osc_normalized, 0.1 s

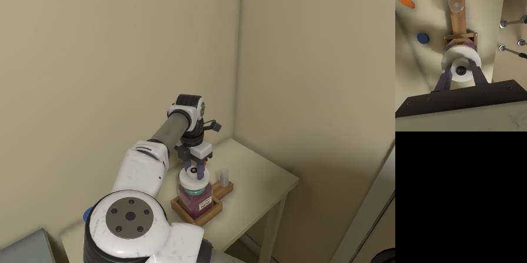R 725 -150 185, 1 -1 -100, -100 1 -1, 43. Camera 353 218 688, 57 -60 -56, -74 -67 -4

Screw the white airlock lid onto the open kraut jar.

[0.002, 0.002, 0.002, 0.001, -0.002, -0.049, 0.40]
